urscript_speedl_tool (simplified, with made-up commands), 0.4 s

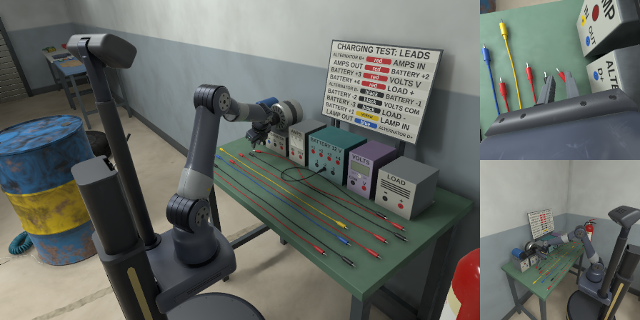R 8 669 1354, -17 85 50, 79 -19 58, 22. Base. Camera 723, -5 48 87, 100 10 0

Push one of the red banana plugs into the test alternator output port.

speedl(in_tool([-0.034, 0.005, 0.068, 0.18, 0.11, -0.10]), a=5)
rq_move(204)
set_base([0.000, 0.000, 0.000])
